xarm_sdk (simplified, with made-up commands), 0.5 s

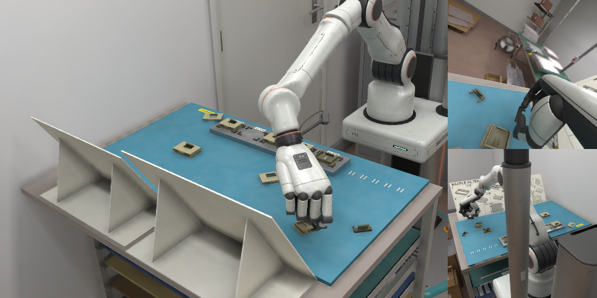R 756 163 72, 1 2 -100, 50 86 3, 5, tips 24 46 154, 25 85 157, 9 61 93, -14 58 83, -30 58 75. Base. Camera 1662 766 904, -62 -60 -50, -66 74 -7
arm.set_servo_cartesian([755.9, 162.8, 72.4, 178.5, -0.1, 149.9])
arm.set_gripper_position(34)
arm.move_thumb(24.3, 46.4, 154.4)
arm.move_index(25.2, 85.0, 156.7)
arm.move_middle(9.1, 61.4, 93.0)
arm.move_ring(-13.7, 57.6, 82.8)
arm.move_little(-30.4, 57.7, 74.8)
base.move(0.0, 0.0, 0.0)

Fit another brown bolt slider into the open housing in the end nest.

arm.set_servo_cartesian([682.3, 125.1, 72.8, 178.9, -0.8, 117.1])
arm.set_gripper_position(0)
arm.move_thumb(25.1, 53.4, 151.4)
arm.move_index(26.2, 78.1, 153.4)
arm.move_middle(9.2, 63.7, 89.7)
arm.move_ring(-14.3, 61.2, 78.6)
arm.move_little(-30.5, 59.0, 71.9)
